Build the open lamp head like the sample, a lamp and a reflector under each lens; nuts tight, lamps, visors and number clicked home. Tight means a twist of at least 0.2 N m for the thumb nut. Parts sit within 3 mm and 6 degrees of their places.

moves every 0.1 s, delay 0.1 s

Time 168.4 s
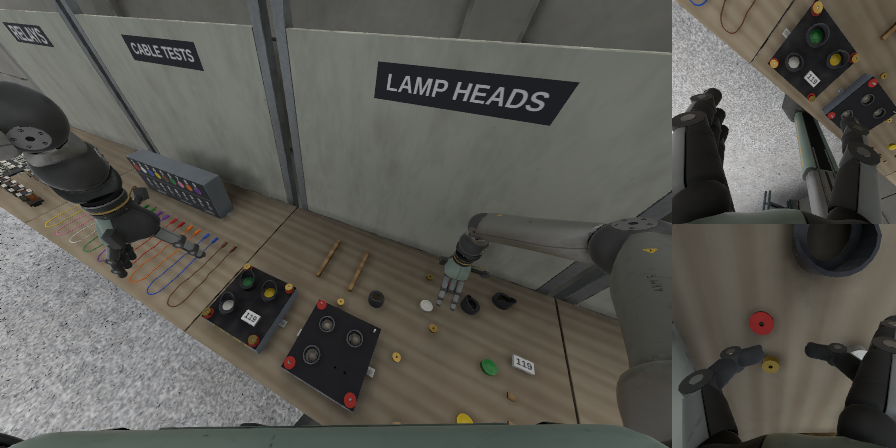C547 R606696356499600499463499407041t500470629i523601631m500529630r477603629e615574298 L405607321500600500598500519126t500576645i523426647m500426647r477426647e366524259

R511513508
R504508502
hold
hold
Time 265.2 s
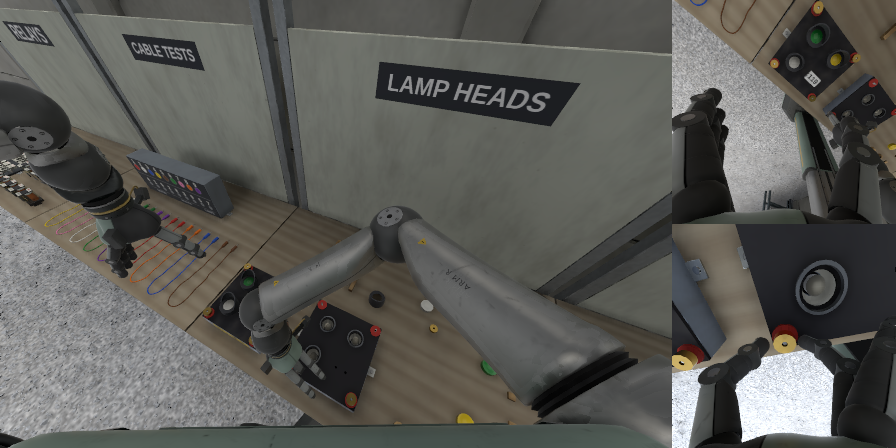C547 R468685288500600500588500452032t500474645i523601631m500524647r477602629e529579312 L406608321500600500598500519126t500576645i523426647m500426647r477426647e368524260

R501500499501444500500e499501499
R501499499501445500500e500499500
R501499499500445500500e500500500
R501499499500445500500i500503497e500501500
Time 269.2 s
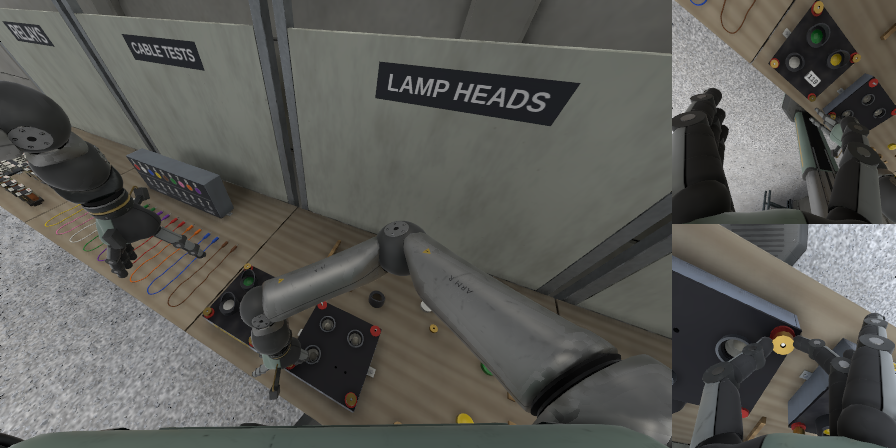C547 R468685288500600500400500503020t500479645i523588640m500517646r477578645e532587310 L406608321500600500598500519126t500576645i523426647m500426647r477426647e367524260

R501499499501553500500
R501499501501554500500e504510498
R502499501500550500500
R501499500500531500500
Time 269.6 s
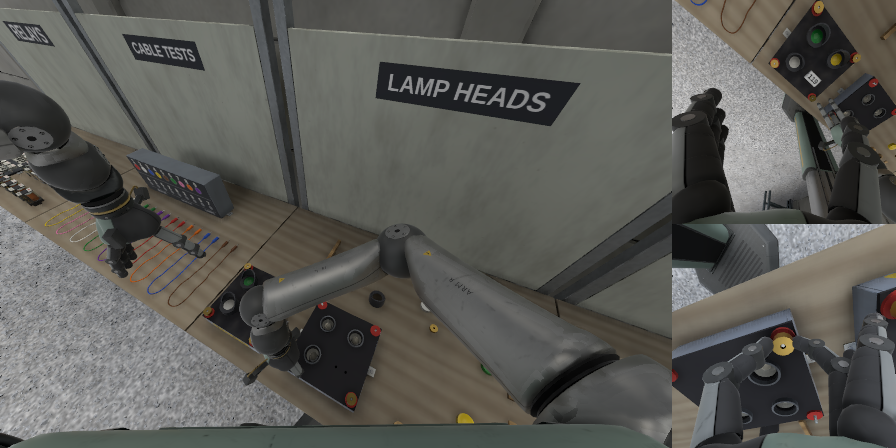C547 R467685288499600500438500579019t500480645i523588640m500516646r477578645e533590310 L406607321500600500598500519126t500576645i523426647m500426647r477426647e368524260

R503499500501512500500t500513495m500484493
hold
hold
R503499501500498500500t500509497m500488495
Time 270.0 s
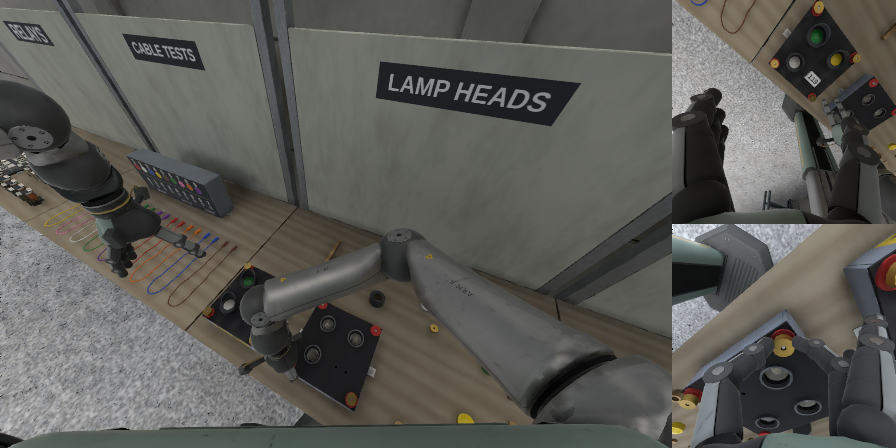C547 R467685288499600500447499585019t500480644i523588640m500516646r477578645e534591309 L406607321500600500598500519126t500576645i523426647m500426647r477426647e368524260

R503499501500496500500t500503499m500496499
R503499501500491499500t500499500m500501500
R503499501500484499500
R503500500501473500500t500499500
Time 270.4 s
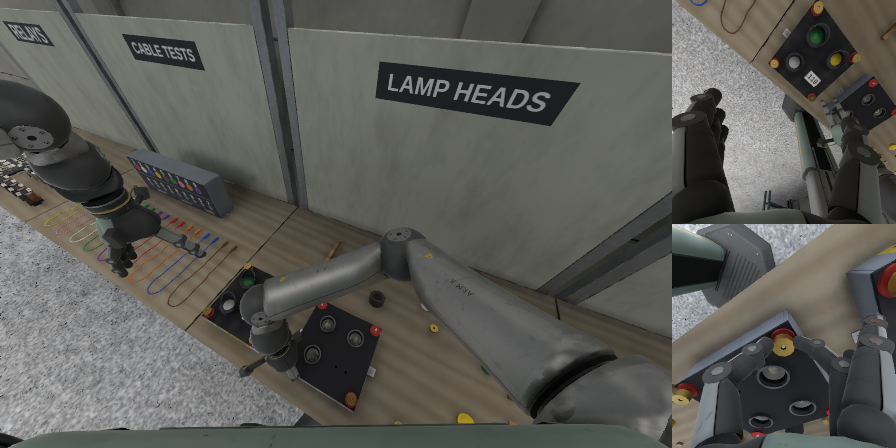C547 R467685288500600500436500577022t500478645i523588640m500518647r477578645e533590310 L406607321500600500598500519126t500576645i523426647m500426647r477426647e368524260

R503500500501462500500m500501500e495486503
R502499500500457500500t500498500m500503500
R502499499500456500500t500496500m500504500
R501500498500457500500
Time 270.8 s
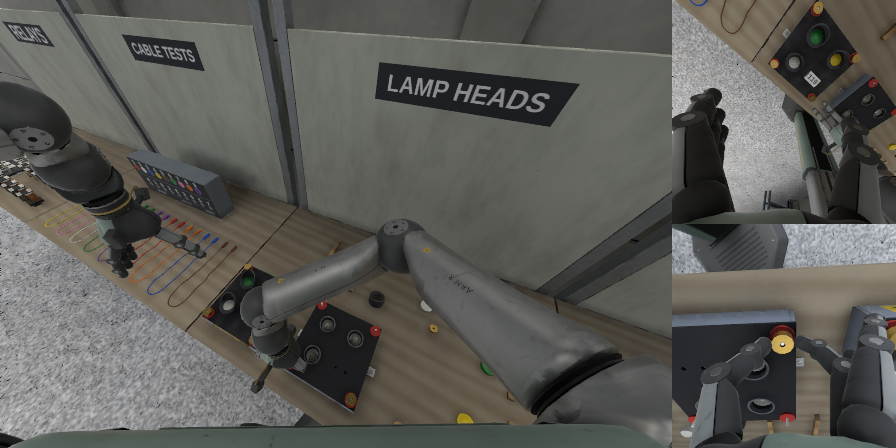C547 R468685288499600500404499527027t500476645i523588640m500520647r477578645e531585311 L406608321500600500598500519126t500576645i523426647m500426647r477426647e367524260

R501499499500461500500i500503498m500503500r500506497
R502499499500475500500t500499500i500506496r500514492e494489501
R501499499500491500500t500501500r500517490
Rt500501500i500509492m500501500r500516489
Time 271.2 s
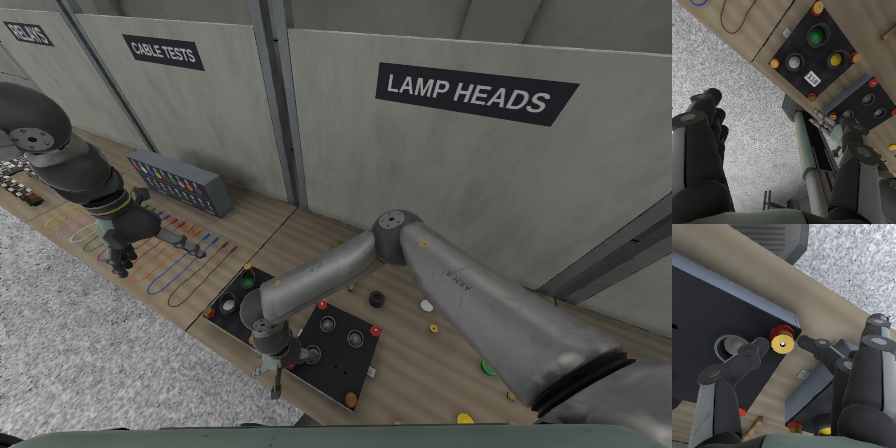C547 R468685288500600500401500490032t500474645i523592638m500523647r477586641e530581311 L406608321500600500598500519126t500576645i523426647m500426647r477426647e368524260

Rr500512491
Rt500501500i500509492m500498500r500508493
Rt500505500m500495500r500505496
Rm500495500
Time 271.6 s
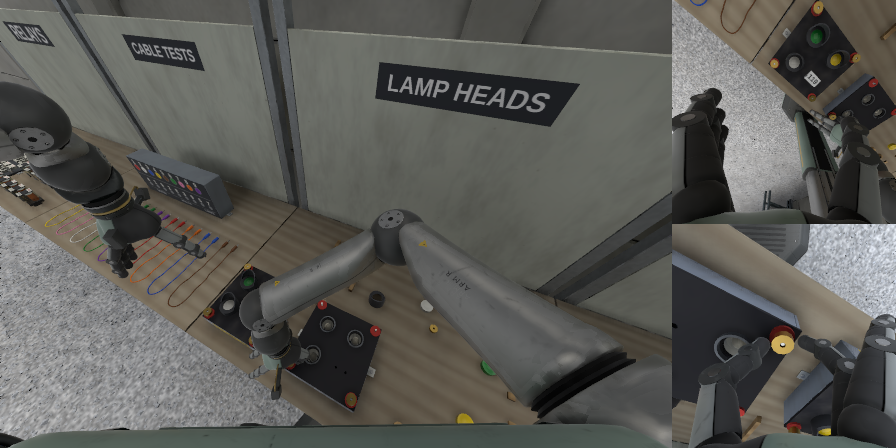C547 R468685288500600500401500489029t500475645i523597634m500522647r477601630e529581311 L406608321500600500598500519126t500576645i523426647m500426647r477426647e368524260

R501499499500501500500t500505500m500495500
Rt500501500m500499500
R501499499500502500500t500510497i500503497m500484494r500498501
R501500499500503500500t500522490i500501499m500467482r500496504
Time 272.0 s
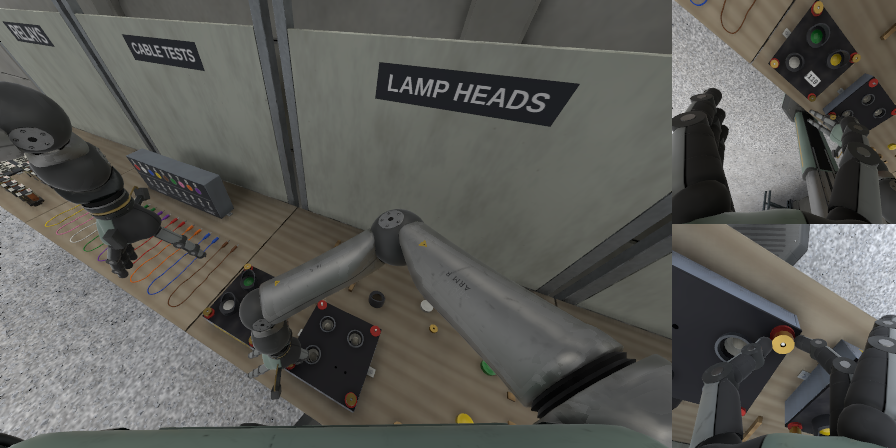C547 R468685288500600500400500491023t500478645i523598633m500519647r477603629e529581311 L406608321500600500598500519126t500576645i523426647m500426647r477426647e367524260

R501500499501508500500t500531483i500498502m500457471r500494505
R501499499501514500500t500529485i500496503m500460475r500494505
R501498499500518500500i500495503r500494505
R501498499500518500500t500529486i500495503m500459475r500494505
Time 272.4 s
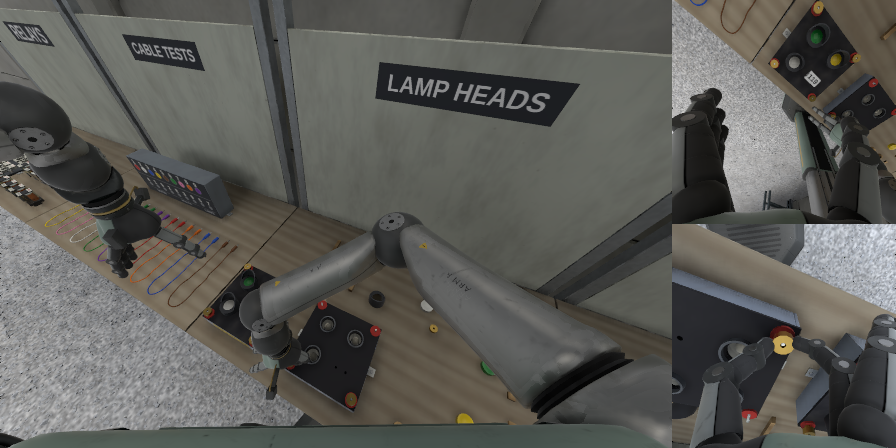C547 R468685288500600500400500510018t500480644i523593637m500516645r477596635e530583311 L406608321500600500598500519126t500576645i523426647m500426647r477426647e368524260

R501498499500518501500t500529485i500494504m500459474r500493505
R501498499500518501500i500493504
R500498499500518500500
R500498499500518500500i500495503r500497502
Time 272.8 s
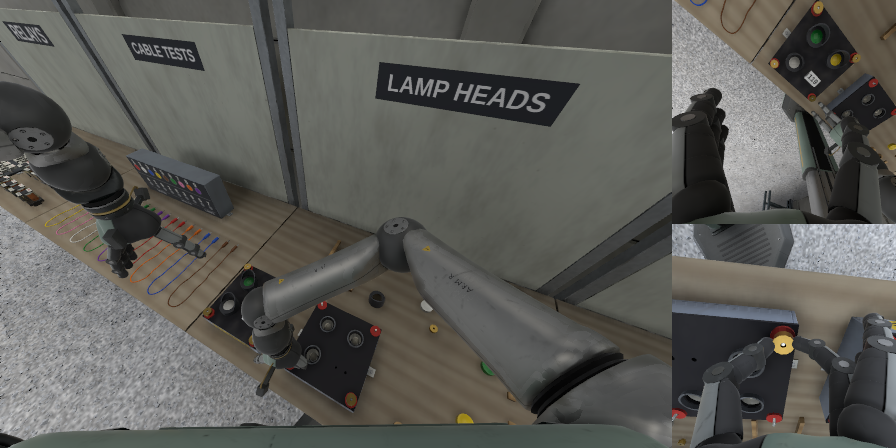C547 R468685288499600500406500535018t500480644i523585642m500516645r477589640e532586311 L406608321500600500598500519126t500576645i523426647m500426647r477426647e367524260

R500498499500518500500i500495502m500459475r500497502
R500498498500517500500
R500499499500512500500
Rt500528486i500497501m500460475
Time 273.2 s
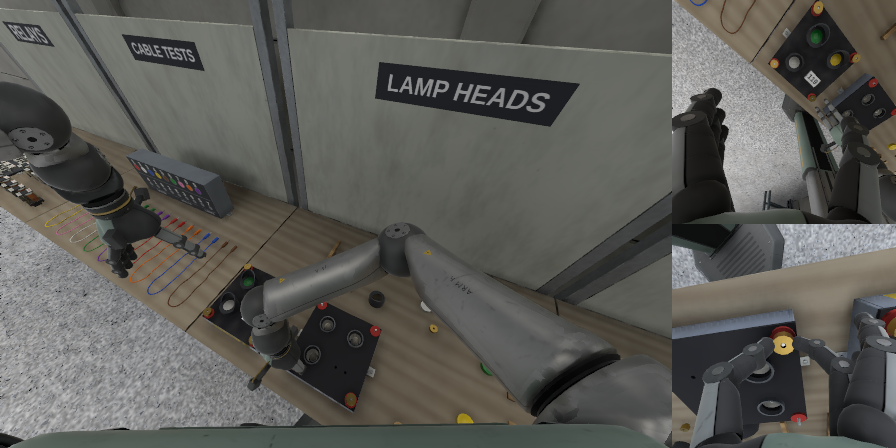C547 R468685288499600500416500554018t500480644i523580644m500516645r477587642e532588310 L406608321500600500598500519126t500576645i523426647m500426647r477426647e367524260

hold
hold
R501498499500508500500e498499500
R501498499500514500500
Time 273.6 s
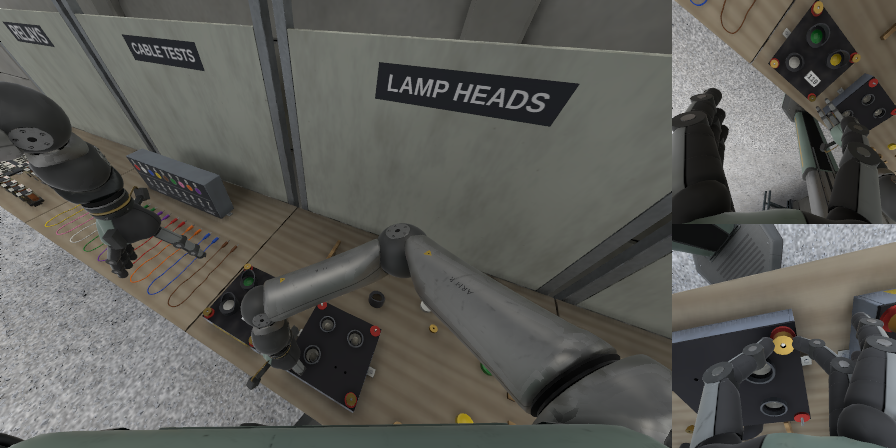C547 R468685288499600500418500557018t500480644i523578645m500516645r477586642e532589310 L406608321500600500598500519126t500576645i523426647m500426647r477426647e367524260

R500499499501511500500m500461476
hold
hold
hold
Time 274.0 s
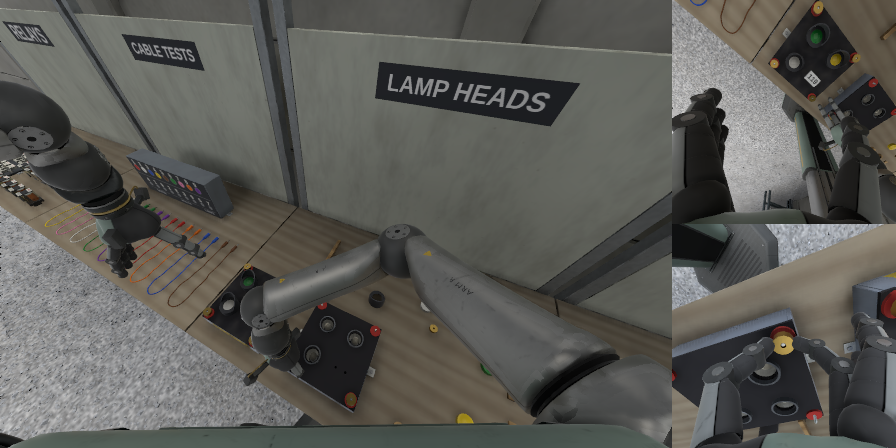C547 R468685288500600501425499566018t500480644i523578645m500516645r477586642e532589310 L406608321500600500598500519126t500576645i523426647m500426647r477426647e367524260

R500499499500509500500
R500499499500515500500
R500498499500511500500
R501498500500505500500
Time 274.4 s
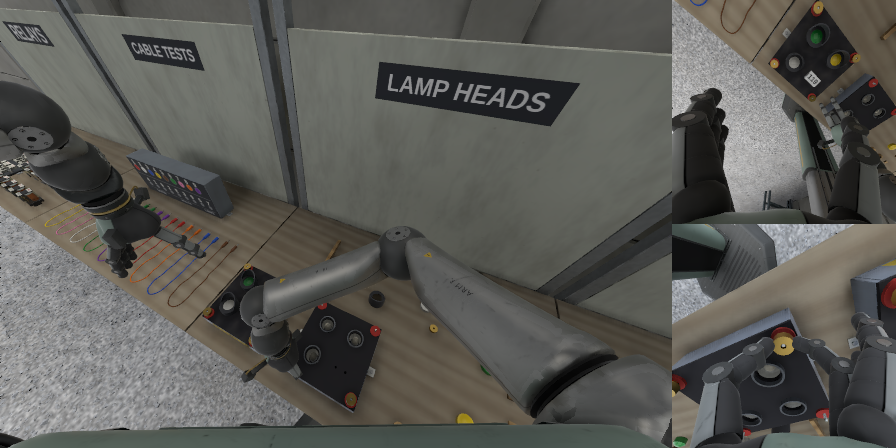C547 R467685288499600500434499575018t500481644i523578645m500516645r477586642e533590310 L406608321500600500598500519126t500576645i523426647m500426647r477426647e367524260

R503499501
Rt500527487m500462477
Rt500520491m500470485
R503499501500498500500t500507497m500489496
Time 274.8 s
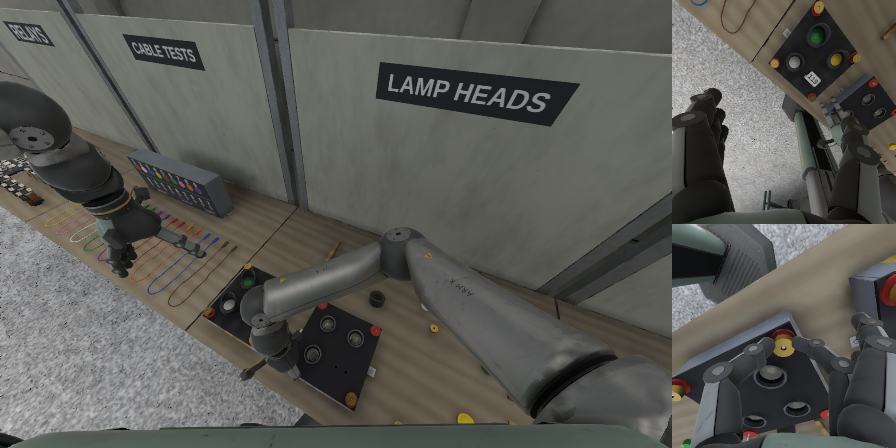C547 R467685288499600500436500577017t500481644i523578645m500516645r477586642e533590310 L406608321500600500598500519126t500576645i523426647m500426647r477426647e368524260

R503499501500496500500t500499500m500499500
R503499501500491500500m500500499
R503499500501483499500m500500499
R502499500501468499500t500500499m500500499
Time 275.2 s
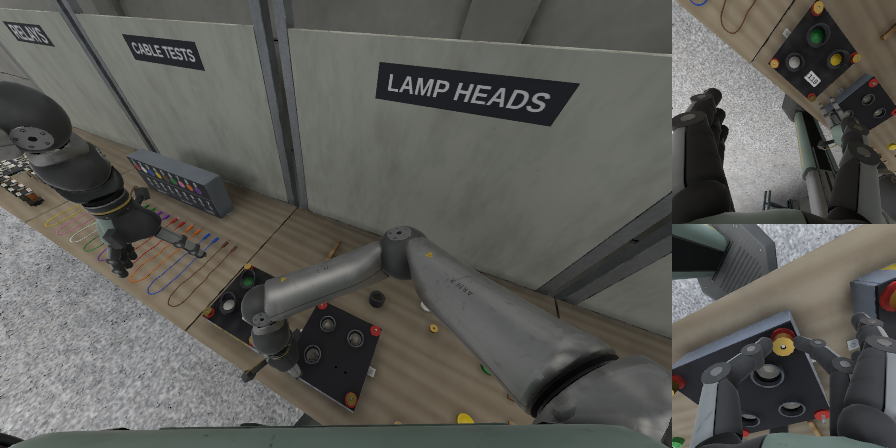C547 R468685288499600500429500570022t500478644i523578645m500518646r477586642e533590310 L406608321500600500598500519126t500576645i523426647m500426647r477426647e368524260

R501499500500456500500t500498500i500502499m500502500r500501499e494483504
R502500500500449500500t500497500m500503500
R502500499500452500500
R501499498500470500500i500505498m500503500r500504498
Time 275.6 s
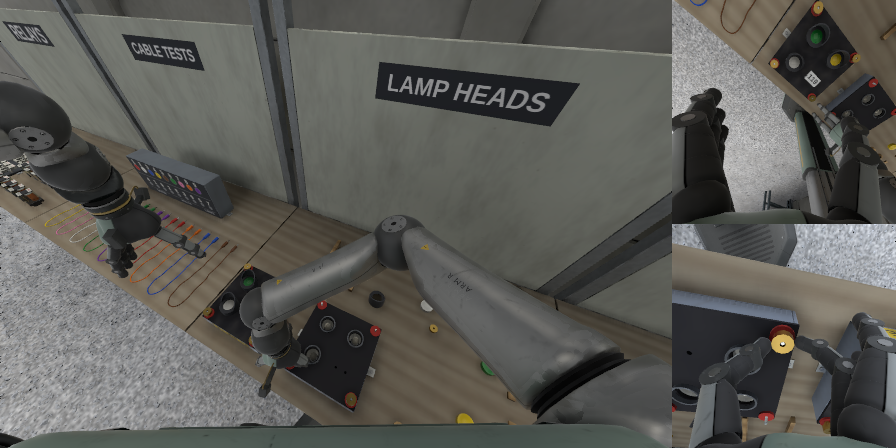C547 R468685288500600500400500504027t500476644i523579644m500521646r477587641e530583311 L406608321500600500598500519126t500576645i523426647m500426647r477426647e368524260

Ri500511494r500509494
R501499499500498500500i500514492m500502501r500511492
Rt500499501i500513491r500508494
Ri500511492r500507494
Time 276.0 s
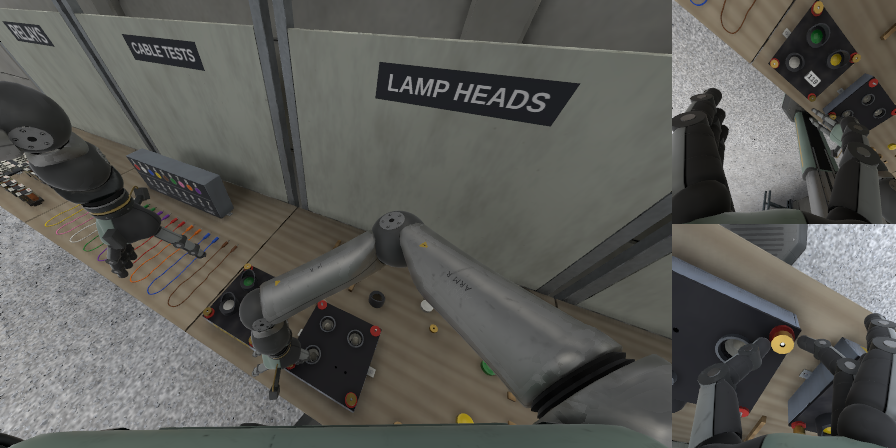C547 R468685288500600500400500494031t500475644i523592637m500523646r477597634e530582311 L406608321500600500598500519126t500576645i523426647m500426647r477426647e368524260

Rt500500501i500510492m500499500r500506495
R501499499500501500500t500504500m500495500
Rt500505500
R501500499500501500500t500505500m500495500
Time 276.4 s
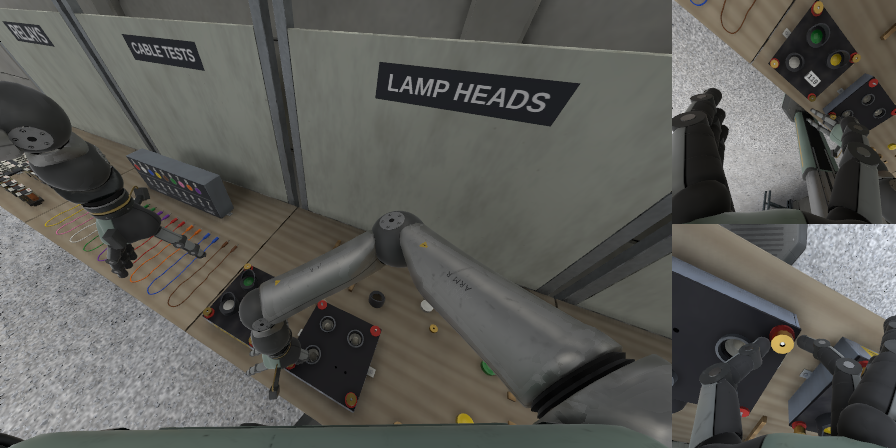C547 R468685288500600500400500495028t500476645i523601630m500521647r477601630e530582311 L406608321500600500598500519126t500576645i523426647m500426647r477426647e368524260

Rt500501500m500499500
R501499499500501500500t500510496i500499501m500485494r500499501
R501499499500503500500t500523490i500497503m500467483r500496503
R501499499500510500500t500532483i500494505m500456471r500493506
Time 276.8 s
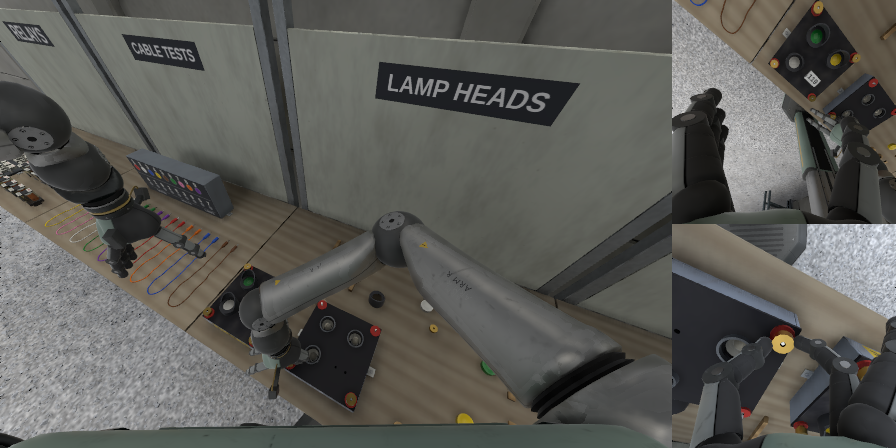C547 R468685288500600500400500497020t500479644i523601630m500517646r477601631e530582311 L406608321500600500598500519126t500576645i523426647m500426647r477426647e367524260

R501499499500517500500t500530484i500494505m500459473r500493505
R501499498500520501500t500530484i500494505m500459473r500494505
R501498498500521501500t500529486i500494505m500460475r500494505e501504499
R500498498500520500500i500493505r500493504
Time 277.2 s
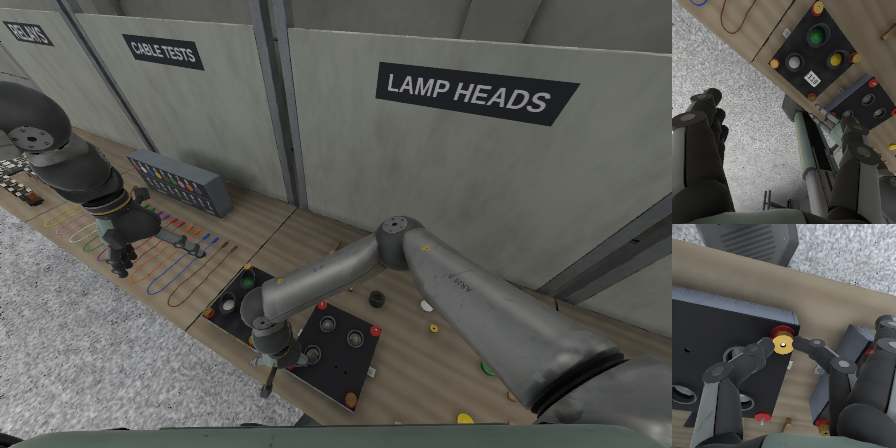C547 R468685288499600500403499525018t500480644i523595636m500516645r477594637e531585311 L406608321500600500598500519126t500576645i523426647m500426647r477426647e367524260

R500499499500519500500t500528486i500493504r500495504
R500499499500513500500i500493504r500495503
Ri500493504r500494503
Ri500493504m500461476r500496502
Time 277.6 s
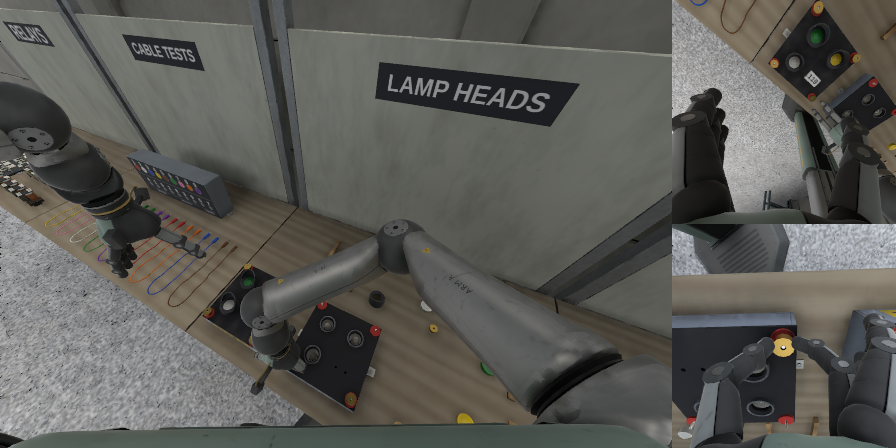C547 R467685288499600499409500542017t500480644i523587640m500515645r477588641e532587311 L406608321500600500598500519126t500576645i523426647m500426647r477426647e367524260

Rt500527487i500493504m500462477r500496502
Rt500521491i500496502m500470484r500497501
R502498502t500507498i500501499m500489496r500499500
Rt500499500i500504498m500500501r500502499
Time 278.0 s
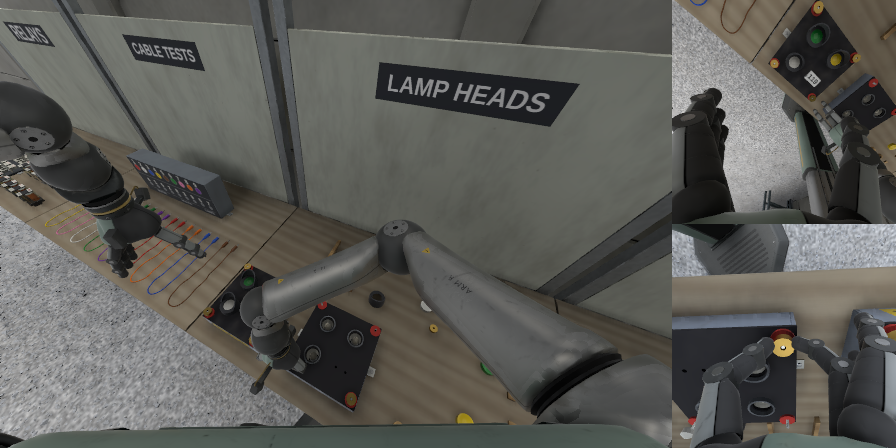C547 R467685288499600499409500542018t500480644i523580644m500516646r477582643e532587311 L406608321500600500598500519126t500576645i523426647m500426647r477426647e368524260

R502498501m500501500
R502498501t500500499
Rt500500499m500500499
Rt500498499m500502499
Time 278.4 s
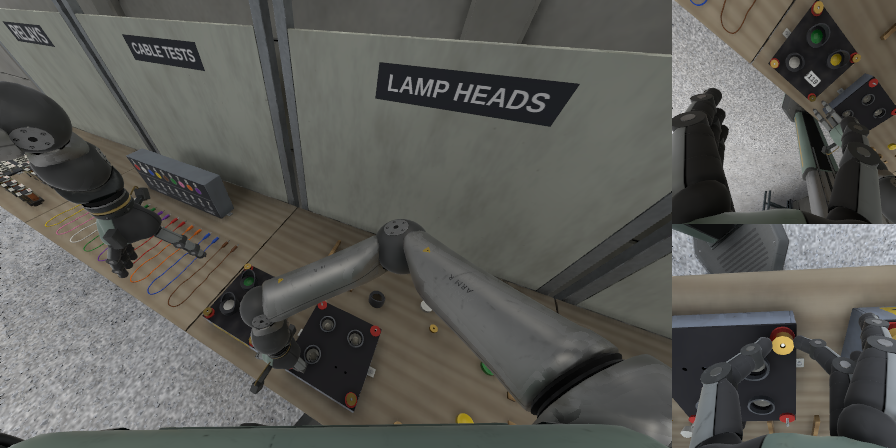C547 R468685288500600500409500542023t500477644i523585642m500518646r477585642e532586311 L406608321500600500598500519126t500576645i523426647m500426647r477426647e368524260

Rt500494500i500506496m500508500r500506497
R501498499t500488500i500512492m500514500r500511493
R501489499t500489501i500513491r500511492
R503479499501498500500t500494501i500511492m500507501r500509492e498480506
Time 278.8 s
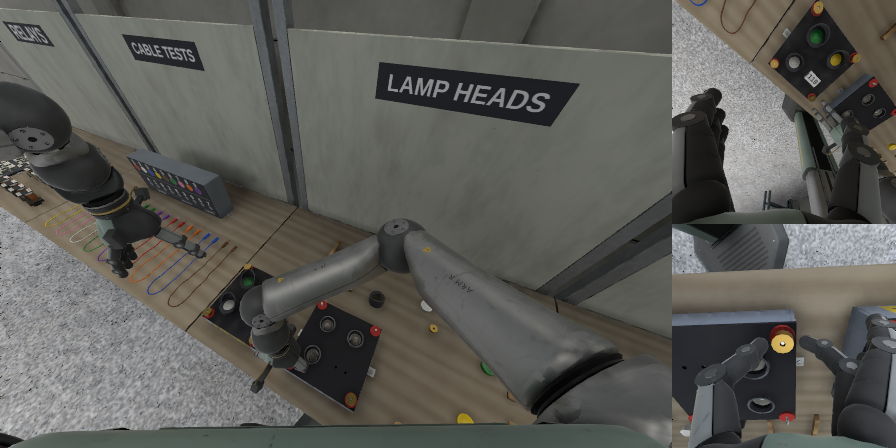C547 R468683288500600500409500542043t500469644i523594636m500529646r477593637e532585311 L406608321500600500598500519126t500576645i523426647m500426647r477426647e368524260

R513473502501492500500i500507494r500509493e505468511
R525472504500483500500i500505496r500508494e517466514
R539484508499472500500e531476514
R551498511499463500500r500504496
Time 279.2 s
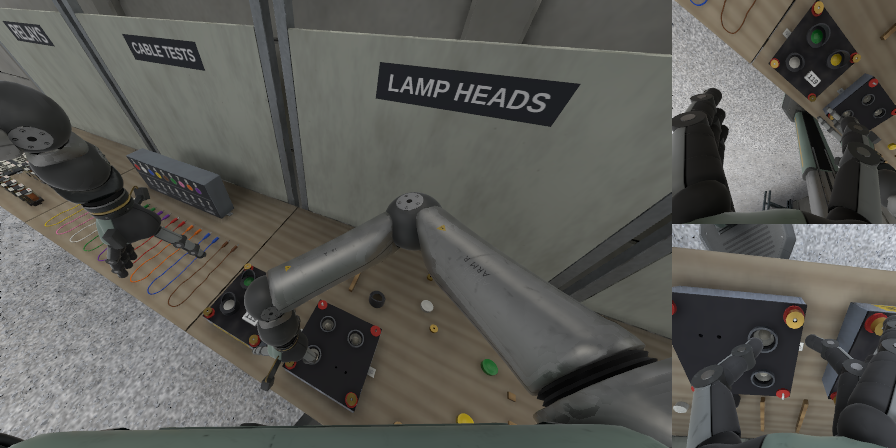C547 R475673290499600501403499524048t500467645i523602630m500532647r477599632e536575315 L406608321500600500598500519126t500576645i523426647m500426647r477426647e368524260

R555504512500460500500
R556505512500459500500e550491507
R554505511500459499500e549491504
R555505511500458499500
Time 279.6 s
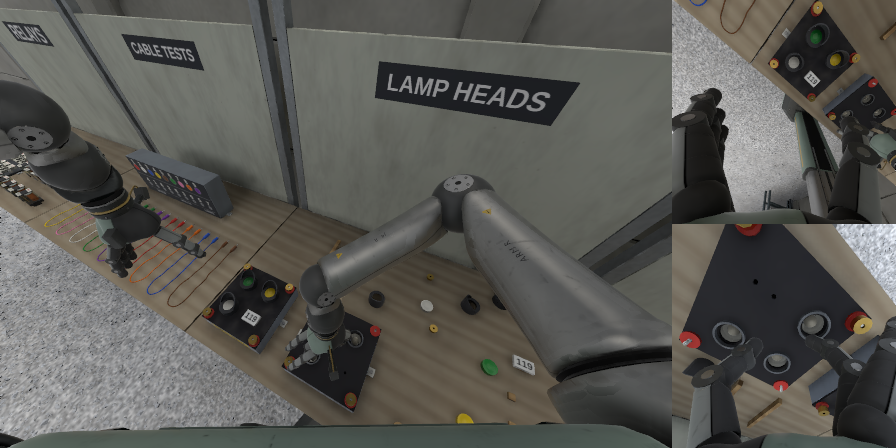C547 R498675295499600500406499465048t500467645i523602629m500532647r477602629e555569319 L406607321500600500598500519126t500576645i523426647m500426647r477426647e367524259

R554505512500458500500
R556505512499458500500
R556505512500458500500
R554505512500459500500e556502483
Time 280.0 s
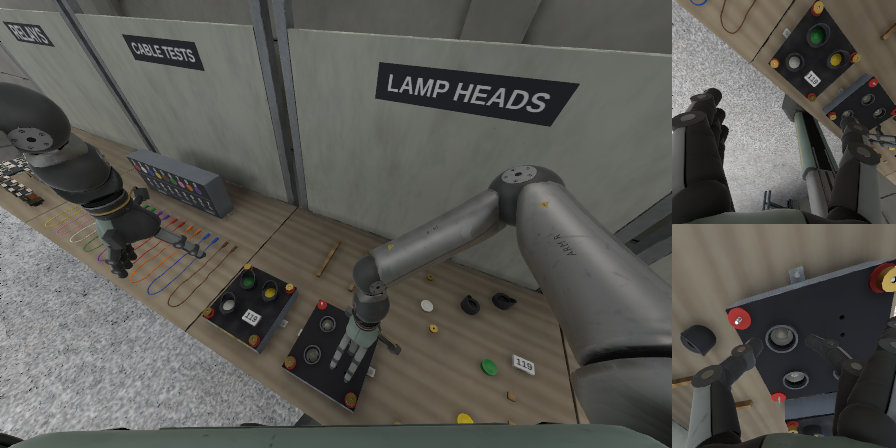C547 R525678302499600500452500412048t500467645i523602629m500532647r477602629e583562317 L405608321500600500598500519126t500576645i523426647m500426647r477426647e367524259

R553505511500459500500e556503479
R554505511500458500500
R554504512500458500500
R551504511500460500500e541492475
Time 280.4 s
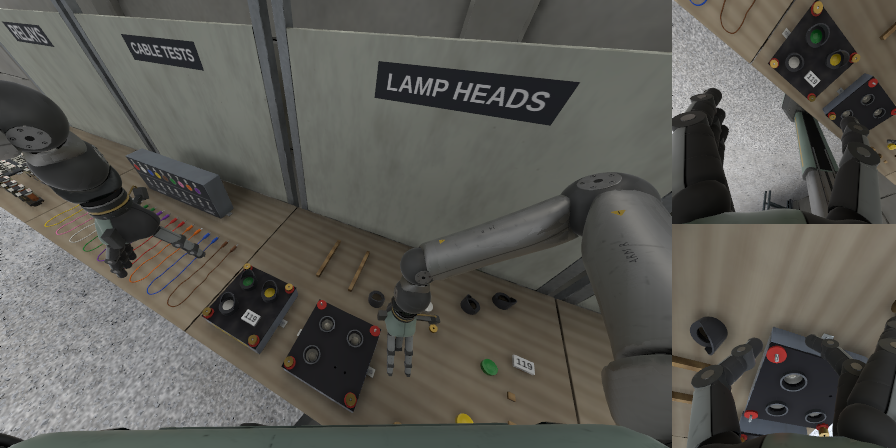C547 R545680306500600500504500400048t500467645i523602629m500532647r477602629e601562310 L405607321500600500598500519126t500576645i523426647m500426647r477426647e367524259

R552505511500460500500e544500469
R552505512501460501500e545508461
R551505512500460501500e542514459
R550506511500461500500e536518459
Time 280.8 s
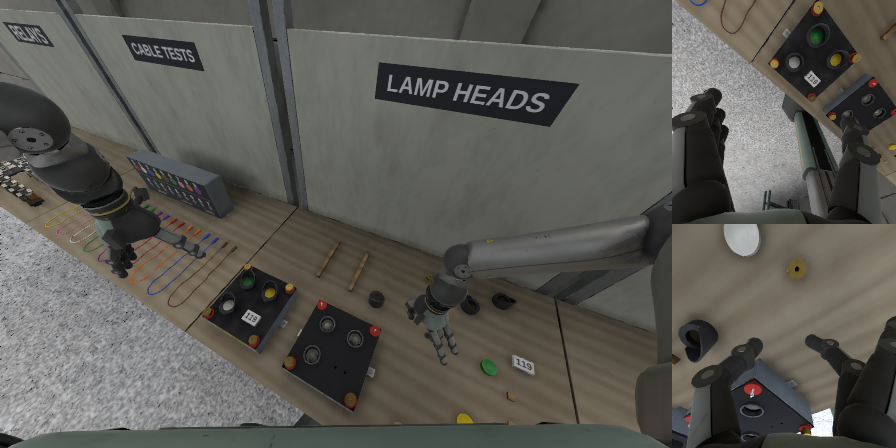C547 R568682312499600500559501419048t500467645i523602629m500532647r477602629e620562296 L405608321500600500598500519126t500576645i523426647m500426647r477426647e367525259

R540510508501469500500e522515471
R527516505501479500500e509511486
R511518503501489500500e500515496
R503518501e497516500
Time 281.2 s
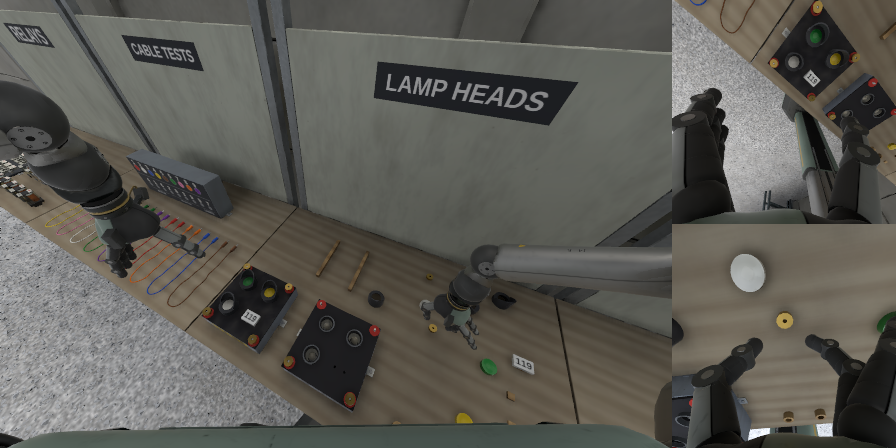C547 R583689316499600500586501450048t500467645i523602629m500532647r477602629e630569283 L405607321500600500598500519126t500576645i523426647m500426647r477426647e366524260

R500517500
R499516499500500500500
R499510498
R500504498
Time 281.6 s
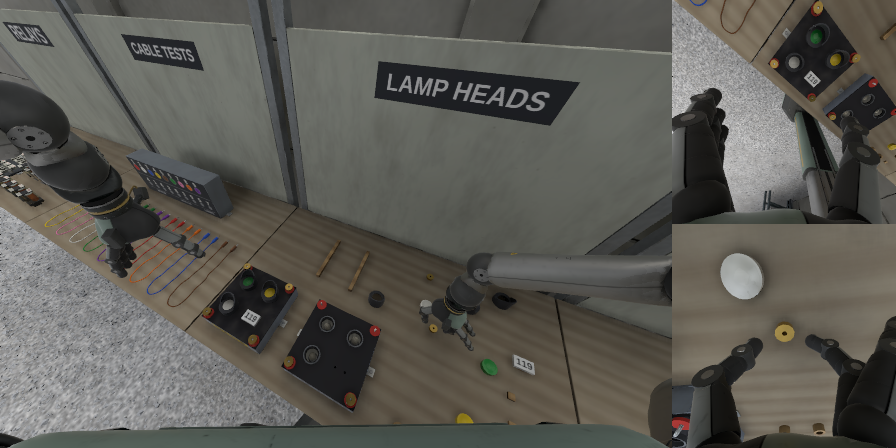C547 R583695315499600500587500450048t500467645i523602629m500532647r477602629e629573284 L405607321500600500598500519126t500576645i523426647m500426647r477426647e367524259

hold
hold
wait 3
R499500500
hold
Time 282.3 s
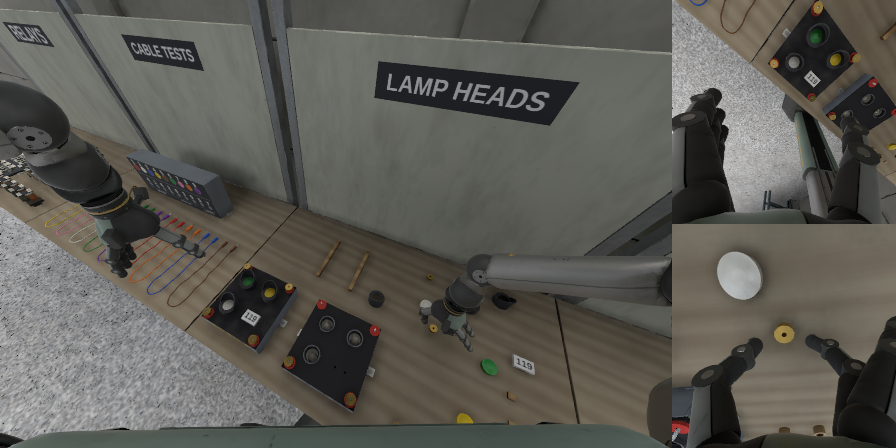C547 R583695316499600500587501450048t500467645i523602629m500532647r477602629e629573284 L405607321500600500598500519126t500576645i523426647m500426647r477426647e367524259

hold
R500499499
hold
R500500499t500503500m500496500
R501502499t500505500m500494500
R502506499t500505500
